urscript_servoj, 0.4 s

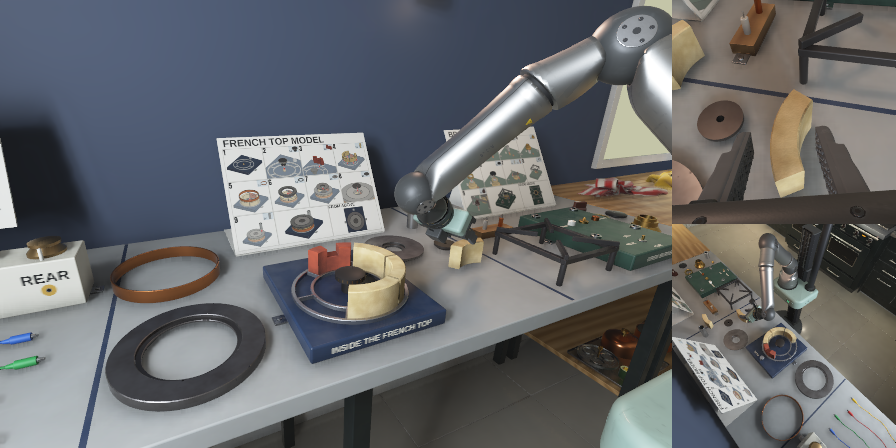R joints -8 39 32 105 111 -87 146, 523 98 938, 24 -78 -57, -95 -30 0, 48. Torso joints 473. Base. Camera -44 668 1236, 85 -39 -34, -42 -91 1
servoj([-0.1402, 0.6731, 0.5589, 1.8376, 1.9438, -1.5111, 2.5532])
rq_move(144)
set_torso([0.473])
set_base([0.000, 0.000, 0.0000])

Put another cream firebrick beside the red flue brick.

servoj([-0.1337, 0.7143, 0.5352, 1.8538, 1.9080, -1.4714, 2.5920])
